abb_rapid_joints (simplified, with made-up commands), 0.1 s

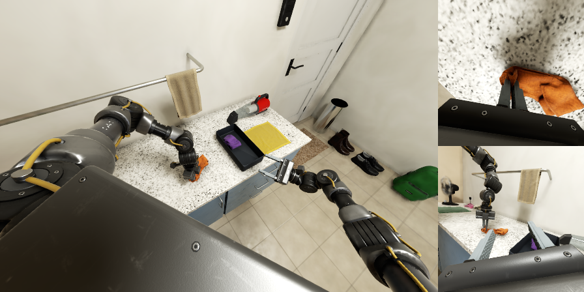R joints 41 14 -48 44 -63 49 158, 539 -10 439, 0 100 9, 93 -3 38, 70. L joints 67 43 -117 101 -51 -24 67, 392 318 282, -1 1 -100, 97 22 0, 5. Torso joints 938. Base. Head 25 52. Camera 118 32 1040, 56 26 -79, 42 -91 0
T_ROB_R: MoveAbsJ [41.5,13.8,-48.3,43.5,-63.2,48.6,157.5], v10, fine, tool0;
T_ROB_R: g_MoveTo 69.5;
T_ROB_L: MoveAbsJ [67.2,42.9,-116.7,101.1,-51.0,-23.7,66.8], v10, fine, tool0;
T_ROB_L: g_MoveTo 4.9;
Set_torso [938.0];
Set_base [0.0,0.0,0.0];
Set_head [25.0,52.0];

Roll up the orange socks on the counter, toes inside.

T_ROB_L: MoveAbsJ [67.4,42.2,-117.1,99.5,-50.4,-22.8,66.2], v80, fine, tool0;
T_ROB_L: g_MoveTo 3.3;
Set_base [0.0,0.1,0.0];
Set_head [24.9,52.0];
